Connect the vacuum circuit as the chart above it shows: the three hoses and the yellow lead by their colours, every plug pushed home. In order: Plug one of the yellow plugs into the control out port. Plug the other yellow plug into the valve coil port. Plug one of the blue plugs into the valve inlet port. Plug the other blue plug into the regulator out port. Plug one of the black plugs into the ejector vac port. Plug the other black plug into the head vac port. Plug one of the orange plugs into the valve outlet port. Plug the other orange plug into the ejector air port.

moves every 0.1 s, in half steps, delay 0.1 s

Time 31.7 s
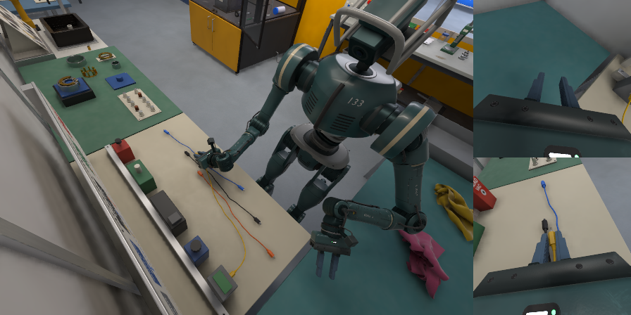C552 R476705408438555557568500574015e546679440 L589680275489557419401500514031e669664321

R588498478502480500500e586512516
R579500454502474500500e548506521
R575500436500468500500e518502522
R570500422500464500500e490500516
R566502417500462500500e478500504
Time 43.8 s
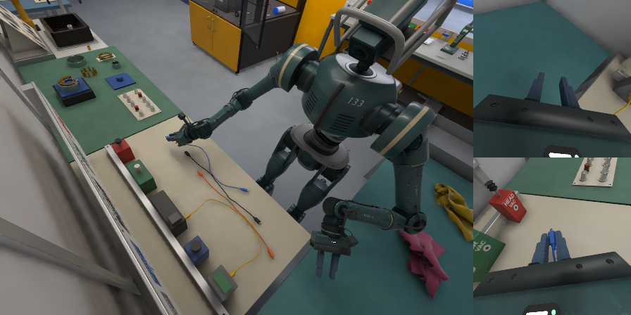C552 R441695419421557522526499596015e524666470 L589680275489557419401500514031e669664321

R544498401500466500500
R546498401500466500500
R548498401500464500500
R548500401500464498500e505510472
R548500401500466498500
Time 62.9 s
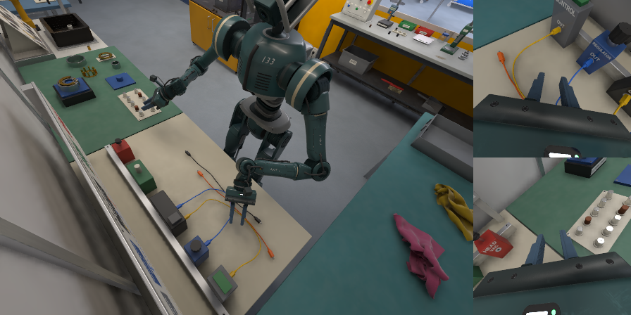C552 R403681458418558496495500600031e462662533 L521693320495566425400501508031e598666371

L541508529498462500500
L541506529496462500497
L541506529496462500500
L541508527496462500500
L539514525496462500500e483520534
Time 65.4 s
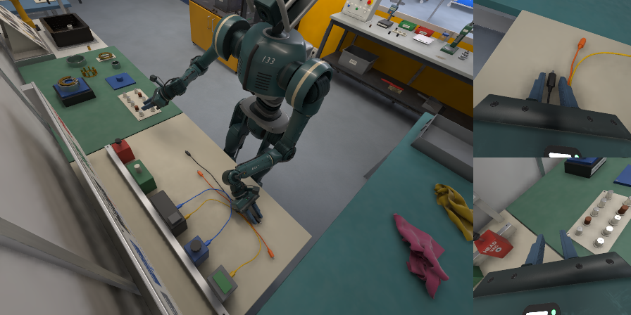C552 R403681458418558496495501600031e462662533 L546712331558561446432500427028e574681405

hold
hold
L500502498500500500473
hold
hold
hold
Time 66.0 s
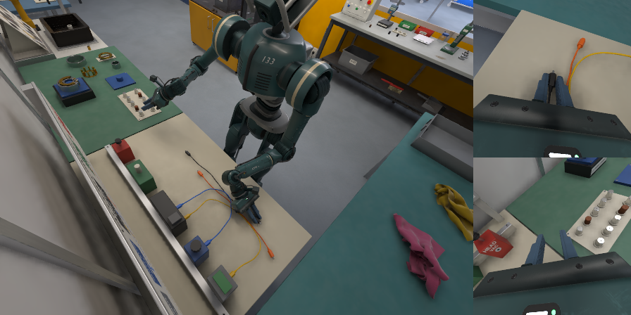C552 R403681458418558496495500600031e462662533 L546712331558561446432500427015e574681405

L500498502
L494488504502504500500e492502514
L482470508500508502500e481502528
L466446517500512502500e475500531
L455430523500518500500e480498516
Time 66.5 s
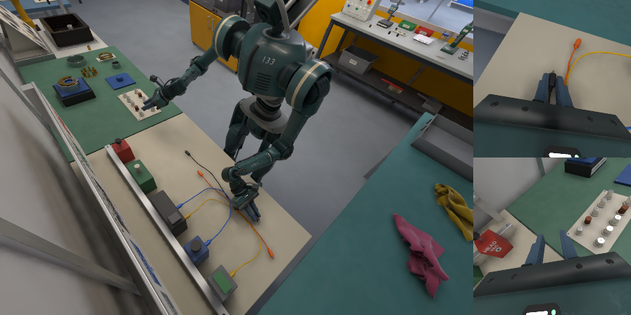C552 R403681458418558496495500600031e462662533 L543708332555562444429500430015e572682408

L441432531500524498500e490498500
L431446536500528500500e494498488
L419468542500532500500e492498490
L409488548500536500500e490498490
L403496550500538500500e488498484
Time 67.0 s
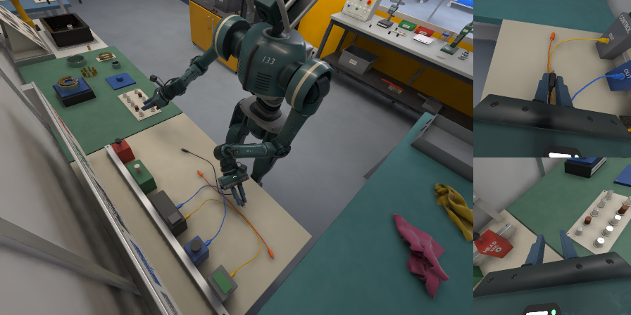C552 R403681458418558496495500600031e462662533 L524694342539562432413500450015e569681409

L403498550500538500500e482496484
L403500550500538500500e478494486
L403500552502538500500e472492489
L403500552502538500500e468492489
L401500552500538502500e466492493
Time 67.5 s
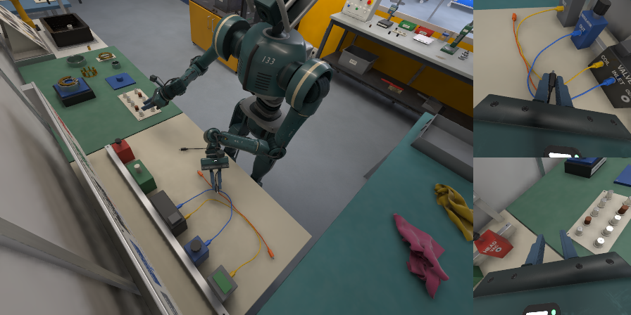C552 R403681458418558496495500600031e462662533 L497693356514562423401501483015e563680405

L401500554500538502500e464490493
L401500554502538500500e460486493
L401500554502538500500e458484487
L401498554500540500500e456482487
L401498554500540500500e456478487
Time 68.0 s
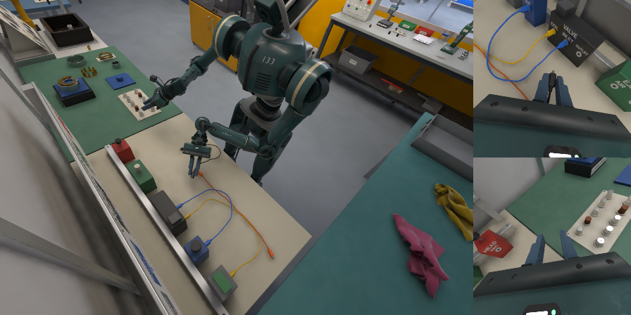C552 R403681458418558496495500600031e462662533 L470693371486562423402501519015e552676403

L401498556502538500500e454476493
L401500556502538500500
L403500556502538502500
L405504548502538502500
L411510536502538500500
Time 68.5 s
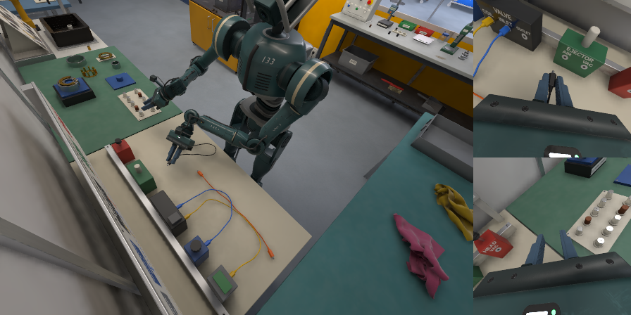C552 R403681458418558496495500600031e462662533 L444693386460562433414501552015e539670403

L424524512500536500500
L440534491500532500500
L460532483502524500500
L476522485502514502500
L488512488500506502500
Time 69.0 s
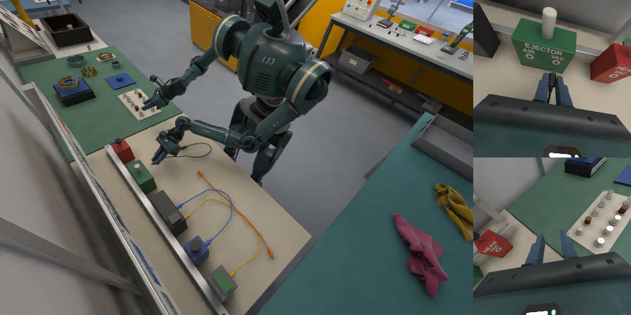C552 R403681458418558496495500600031e462662533 L427699387443563446432501573015e532665400

L496506496500502500500
hold
hold
hold
L492502496
L486504494
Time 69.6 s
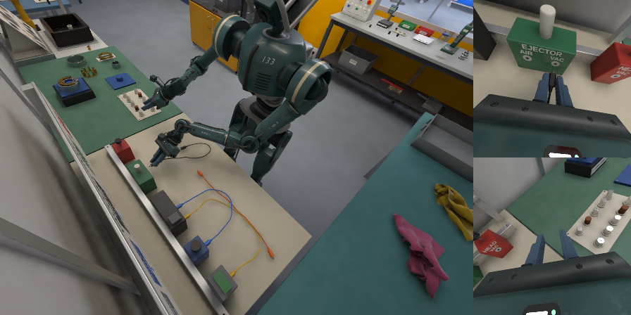C552 R403681458418558496495500600031e462662533 L426701386442562447433500574015e532664399

L488502494
L494500496
L496500494
L494500492
L492500494
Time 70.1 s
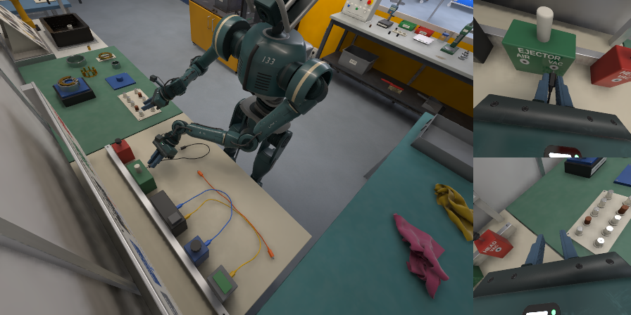C552 R403681458418558496495500600031e462662533 L424701384442562447433500574015e529662400

L492500494
L494500494
L496498494
L496500496
hold
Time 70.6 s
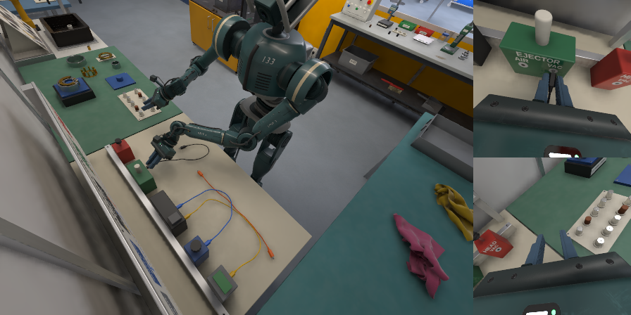C552 R403681458418558496495500600031e462662533 L422701383442563448433500574015e528661399

hold
hold
hold
hold
L496498496
L494498492
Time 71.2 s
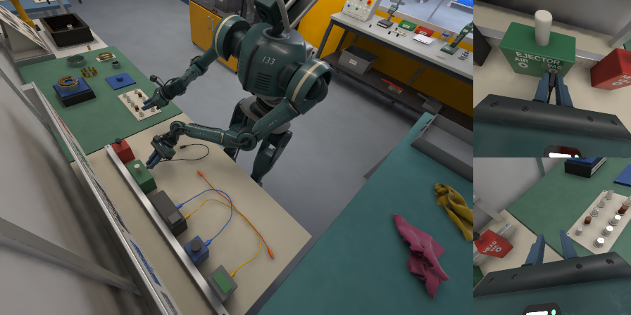C552 R403681458418558496495500600031e462662533 L422701383442563448433500574015e528661400

L492498490
L490498488
L488498486
L486498484
hold
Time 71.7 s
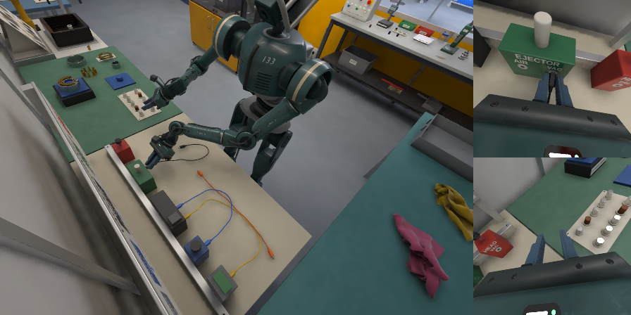C552 R403681458418558496495501600031e462662533 L421701382443563448433500574015e527660400

hold
L498498496
L502498500
hold
L502498500
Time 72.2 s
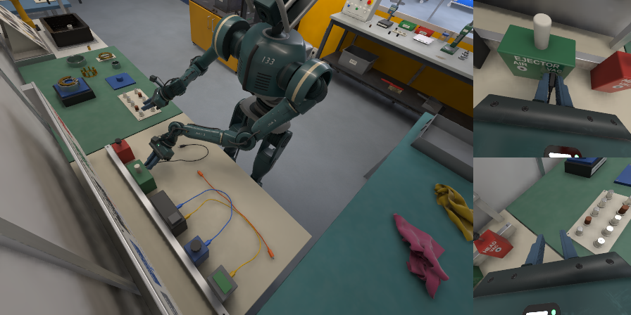C552 R403681458419558496495500600031e462662533 L421701382442563448433500574015e527660399

hold
hold
L502498500500500502516
hold
hold
hold
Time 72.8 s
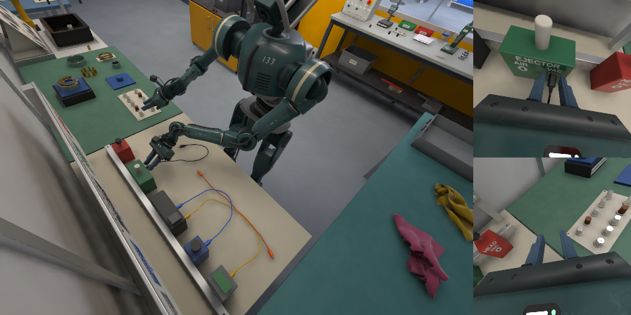C552 R403681458418558496495500600031e462662533 L421701382442562448433499574031e527660399

hold
hold
R514504494500498500500 L504488506500500498500
R530510483500496500500 L512472510
R553516471500494500500 L526454507500496498500
R573522462500492498500 L542446499500494498500
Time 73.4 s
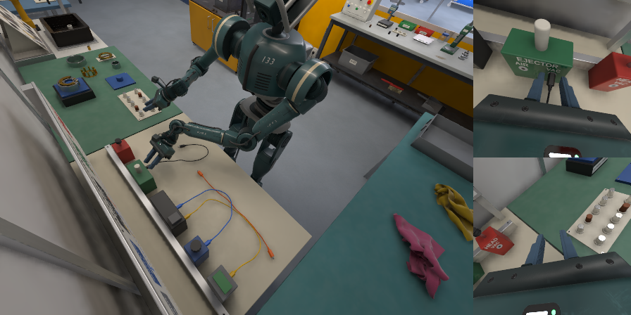C552 R406682456419558495494501600031e463663532 L422698383442563448433500574031e528661399

R585526456502490498500 L562454481498490500500
R589526454502490500497 L579472462498486500500
R591526454500490500500 L589486446498484500500
R591528452500490498500 L595492438498482502500e571532470
R591528452500490498500 L597494436498482502500e573528474
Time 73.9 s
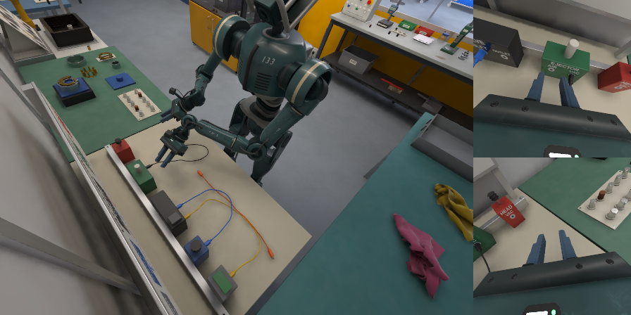C552 R429688445420558488485500599028e471671525 L440688376448562442426501567031e540668392

R589528454500488498500 L597494436498482500500
R583532456502488498500 L597494436498480500500
R573538456502486498500 L597496436498480500500
R555546463500482498500 L597496436498480500500
R535552471500480496500 L597494436500480500500
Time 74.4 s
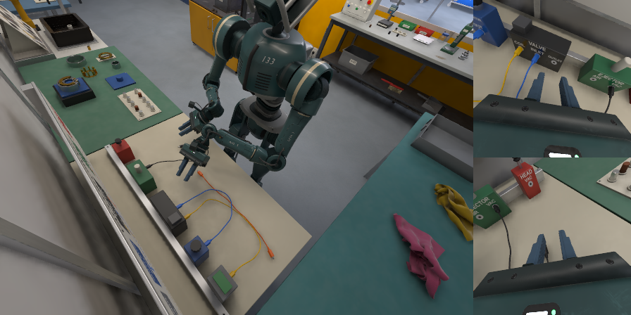C552 R452696433422560480475500597028e482677517 L466686359458561433416501554031e561674384

R518544480500482496500 L595494438498482500500e574502482
R508532488502486498500 L595494438498482500500
R504516494 L597494438498480500500
L597494436498480500500
R500500500 L595496438498482500500
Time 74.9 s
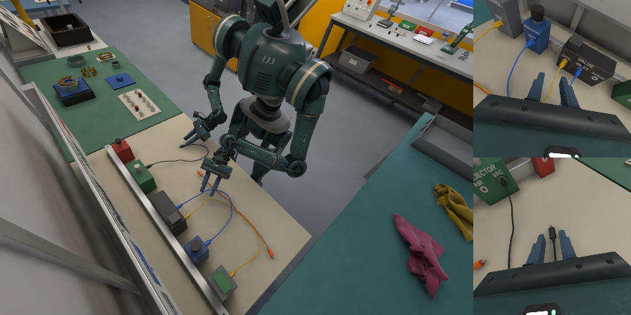C552 R457706428427561470462500592028e482677518 L492684342469559426408501539031e581673378

L595494438498482500500
L595494440498482500500e572478490
L595494440498482500500e570476494
L593494442498482500500
L583494446500482502500
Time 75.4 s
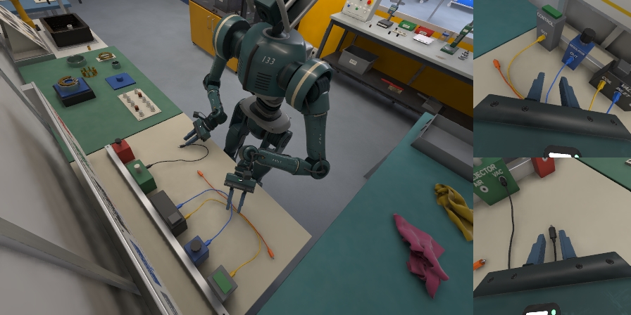C552 R457706428427561470462500592028e482677518 L519682325482558421403501523031e602667374

L563496459500486500500
L541498473498492500500
L520500488
L506500496500498500500
hold
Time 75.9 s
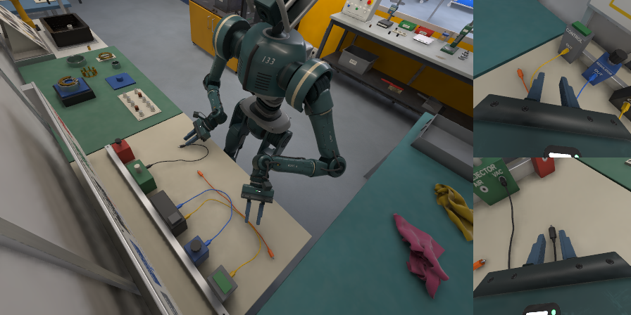C552 R457706428427561470462500592028e482677518 L533681316489557419401500513031e613661373

L500500500
R498502498
R486508494498498500500
R474516491
R476522491500498500500
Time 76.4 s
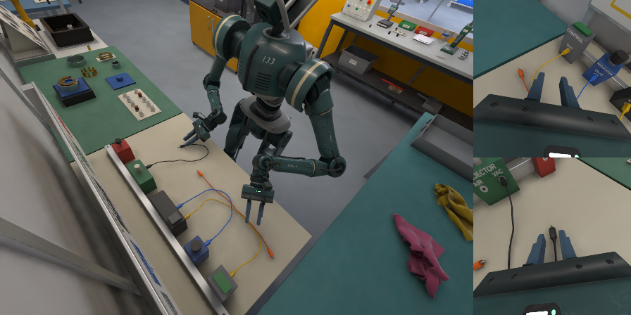C552 R456707427427561469461500592028e481677518 L534681316490557419401500513031e612661373

R486526492
R492522494
R494516496
R496512496
R496514496
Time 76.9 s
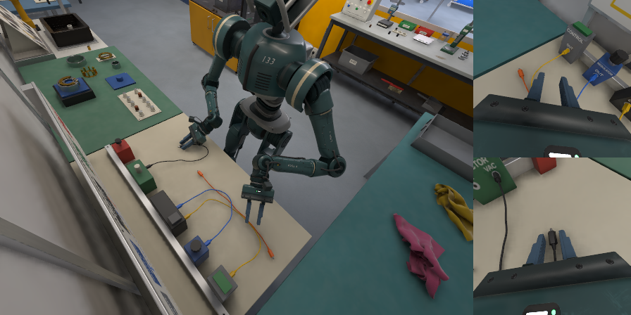C552 R452712425427561469461500592028e480676517 L534681316490557419401500513031e612661373

hold
hold
R498508498
R502502500500500498472
hold
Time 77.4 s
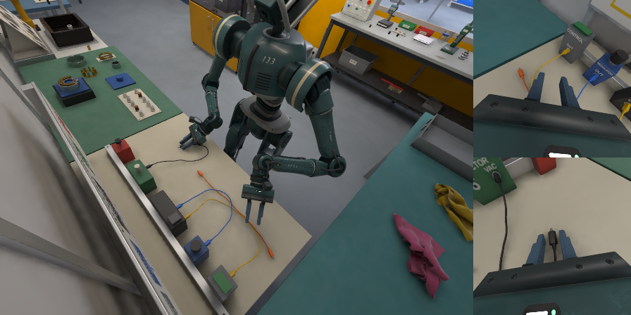C552 R452712425427560469461500592027e480677516 L534681316490557419401500513031e612661373

L500498500
R502500500500498498500
R500498500
R498486498500498500500
R492468498500494500500
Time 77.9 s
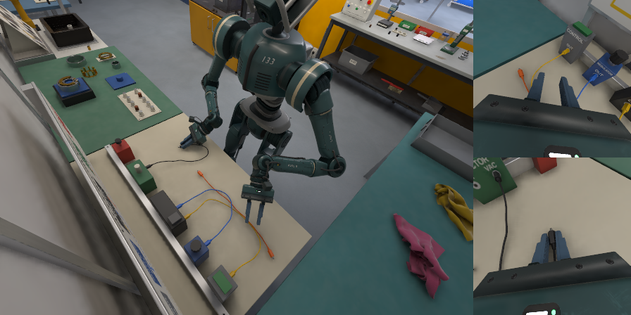C552 R453712425428561468460500592015e480676517 L534681316490557419401500513031e612661373

R482446496500490500500
R472432495500488500500
R454440493500486500500
R434456491500486500500
R416474490500488500500
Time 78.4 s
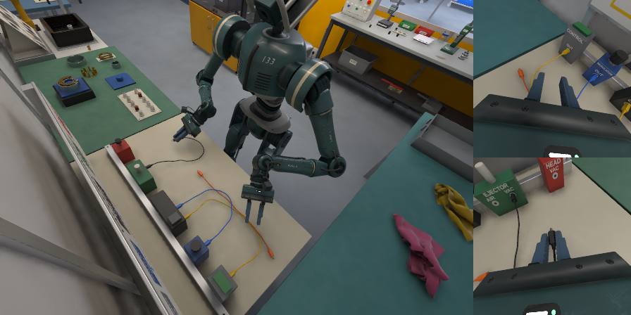C552 R444698424431561461451500587015e471673519 L534681316490557419401500513031e612661373

R406488490500490500500
R400494490500490500500e454468507
R402494490500490500500
R408500486500490500500
R416510482500488500500
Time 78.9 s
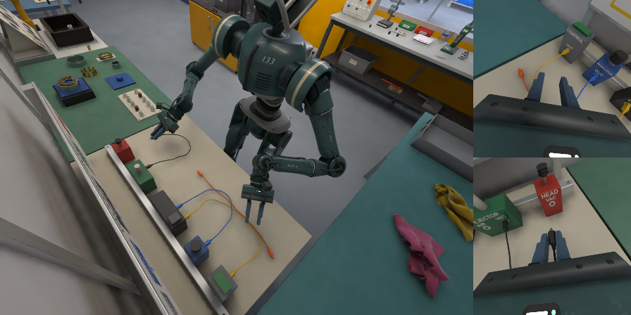C552 R418695421435561454442500582015e458664521 L534681316490557419401500513031e612661373

R433522473500486498500
R449530469500486498500
R469530473500488500500
R484524482500490500500
R494512492
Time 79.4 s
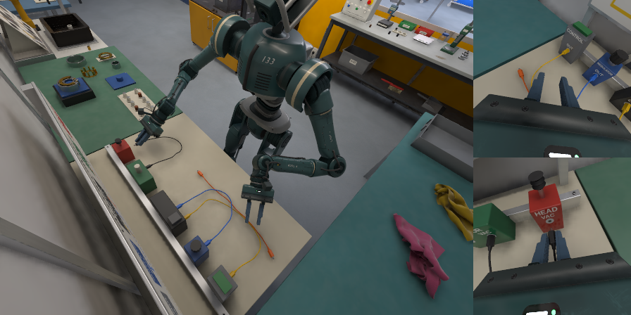C552 R404702414442562447433500574015e451660516 L534681316490557419401500513031e612661373

R498504498
hold
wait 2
R496500494500500502500
R490500490498502502500
R488500490
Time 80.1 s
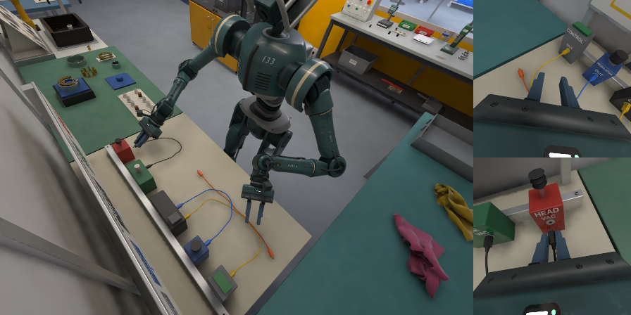C552 R403702412442561446432500573015e450660515 L534681316490557419401500513031e612661373

R490500490500500502500
R494500492
R494500494500500500500
R494500496
R496500494
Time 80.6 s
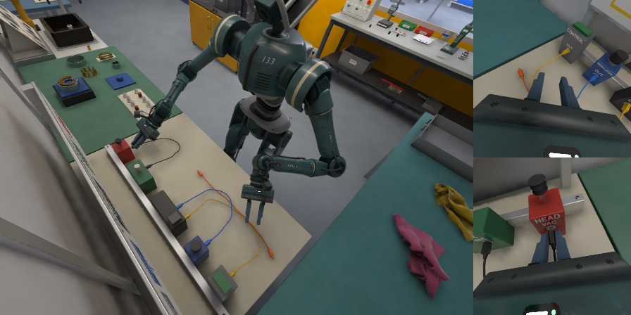C552 R400703410441561447433500574015e450660512 L534681316490557419401500513031e612661373

hold
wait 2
R496500496
R494500494
R490500492
R488500490
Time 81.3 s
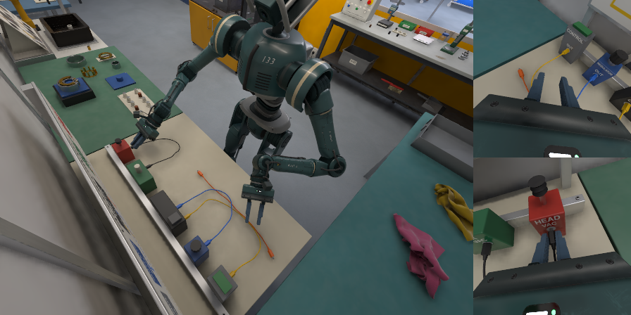C552 R400703410441561447433500574015e449660512 L534681316490557419401500513031e612661373

R486500488
R486500486
R486500488
R492500492
R496500496
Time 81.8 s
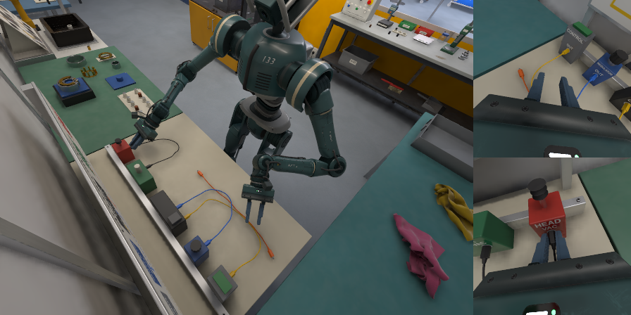C552 R399703409442562447433500574015e449659510 L534681316490557419401500513031e612661373

R500500500
R502500502
hold
hold
R502500500500500500516
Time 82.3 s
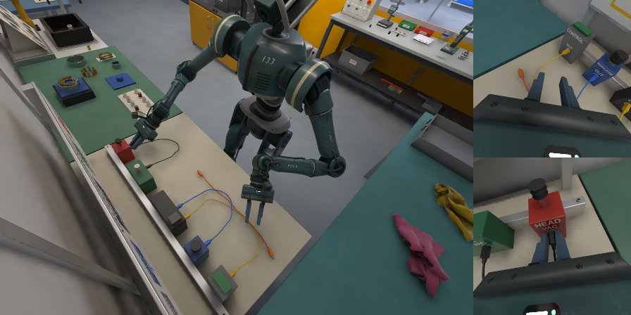C552 R399703409441561446432500574015e449660511 L534681316490557419401500513031e612661373

hold
hold
hold
hold
hold
R502486504 L510510494500494500500
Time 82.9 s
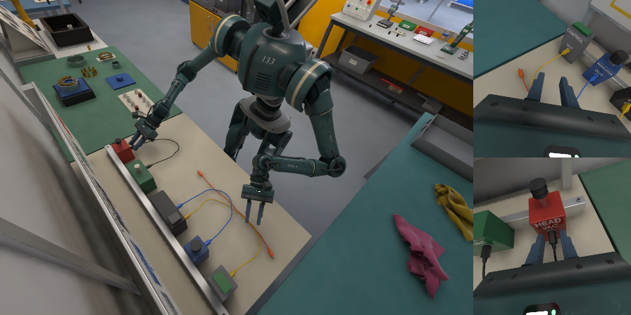C552 R399703409441561446432500574031e449660511 L534681316490557419401500513031e612661373

R506468510 L524522483500488500497
R512448518500502500500e497490524 L541538471500478500500
R519438530500506500500 L553550463500468500500
R515446546500514500500 L559558459500462500500
R507460560500524502500 L557560459500462500500
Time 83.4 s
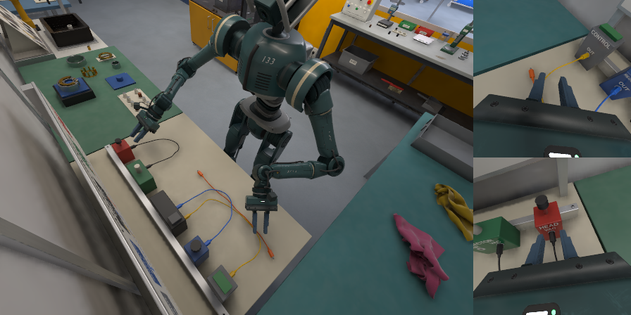C552 R402691414440561448435500576031e448657516 L543691309506558418400500493028e612663375

R502476572500530502500 L549558463500464500500
R500484580498534502500 L539554469500466500500
R498488582498536502500 L526542477500472500500
R498490582498538502500 L516526486500482500500
R500488582500538502500 L508512494
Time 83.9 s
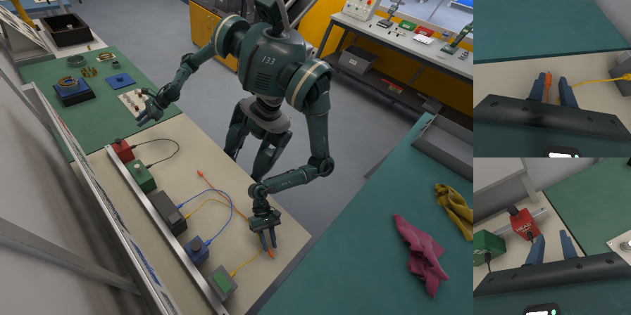C552 R402685435426559468460500592031e451656526 L554705301530558424407500464028e605668377

R500488584500536502500 L502504498500498500500
R500490580500536502500e517500526
R500492574500534502500e516502522
R501492556500526502500
R501494536500516502500
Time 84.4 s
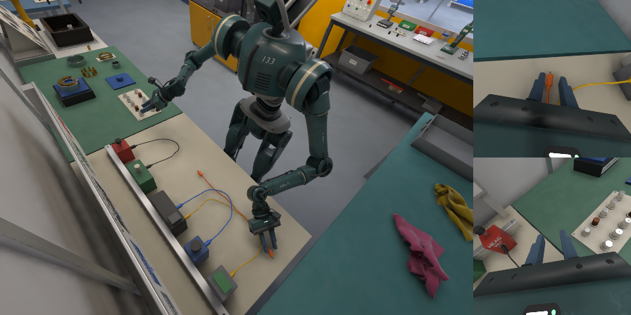C552 R402682456419558492490500600031e455655534 L555706300531558425408500462028e604668377

R500498518
R500500506500504500500
hold
R500500498500500500500
L502502500
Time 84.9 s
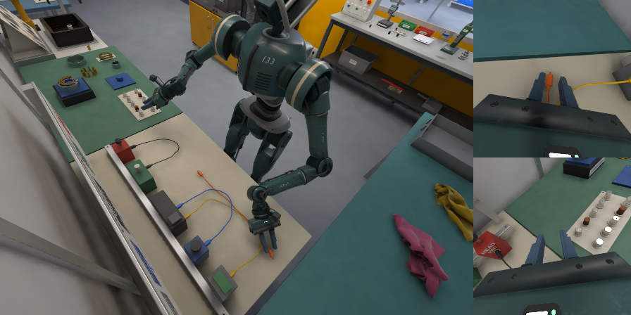C552 R403681459418557497496500600031e456655535 L555706300531558425408500462028e604668377

L506512498500498500500
L510524494500494500500
L506526490
L502522490
L502518494
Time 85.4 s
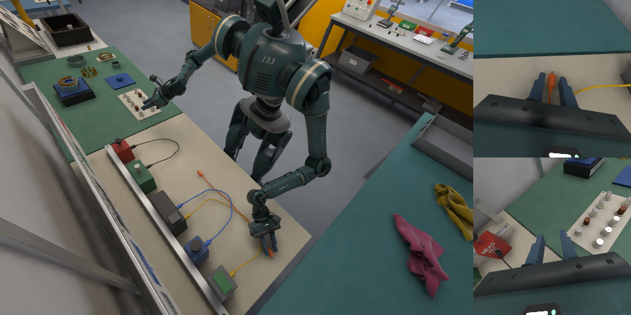C552 R403681459418557497496500600031e456655535 L556710299533558426409500459028e602669378

L502512496
L502512496
L502516494502500500500
hold
hold
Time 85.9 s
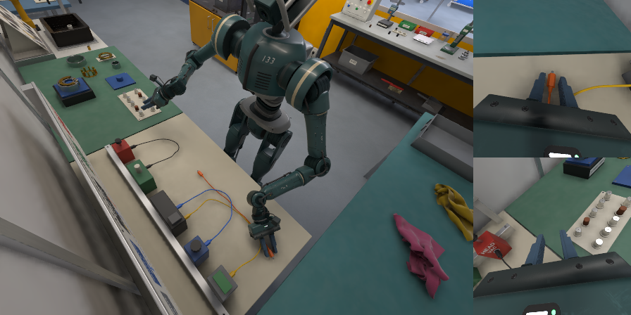C552 R403681459418557496496500600031e456655535 L556711298533557425409499459027e602669378

hold
L502508498
L500502500504500500473
L500500502
hold
hold
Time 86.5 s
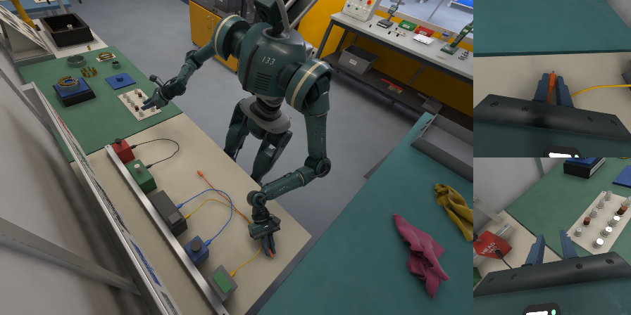C552 R402681459418557497496500600031e456655535 L556711298533559426409500460015e602669377

L500498500
L492486504500504500500e500502504
L482468510500508500500
L468448519500514500500
L455432527500522500500
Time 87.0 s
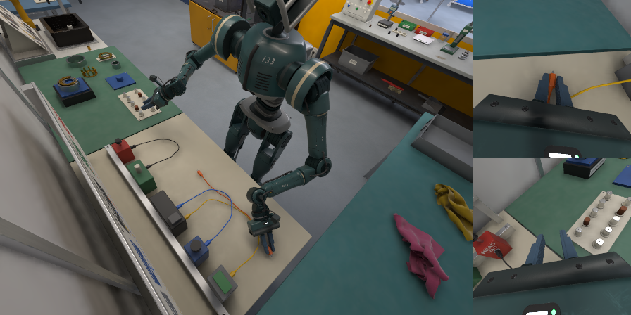C552 R403681459418557497496500600031e456655535 L554707300530559425407500463015e603669378

L439438537500526500500
L427454546500528500500
L413474554500530500500
L407490560500532500500
L403498562500532500500
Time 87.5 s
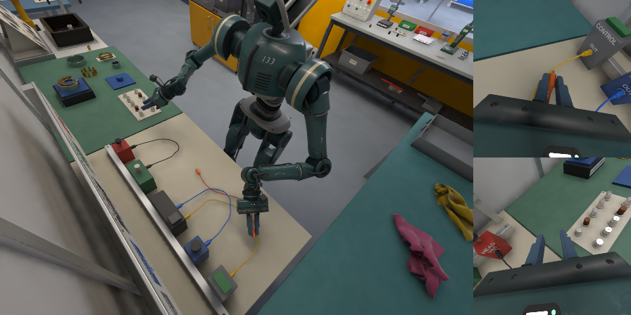C552 R403681459418557497496500600031e456655535 L534694312509559420401500489015e602668376

L401500562500532500500
L401498562500532500500
L403498564502532500500e456516511
L403498564502534500500e454514513
L401498564500534502500
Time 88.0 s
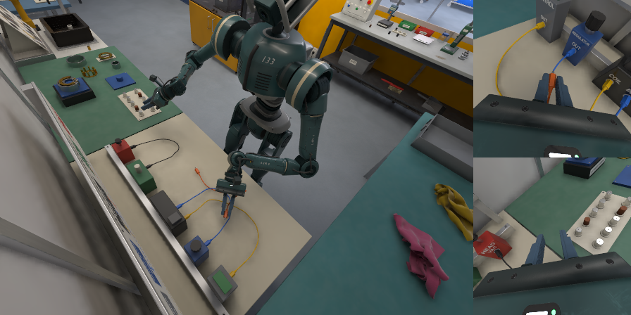C552 R403681459418557497496500600031e456655535 L507694329485559421402501519015e591672378

L401500564500532502500
L403500566500532500500
L403498566500532500500
L403498564502532500500
L407504556502534500500
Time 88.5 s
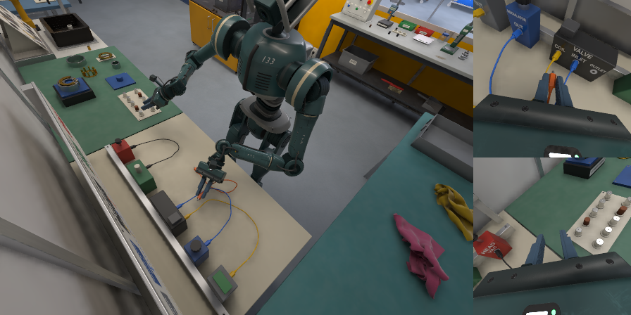C552 R403681459418557497496500600031e456655535 L481693347462559428412501547015e577674381

L413512544500534500500
L426524518500532500500
L440534495502528500500
L460532483502522502500
L478524482500516502500
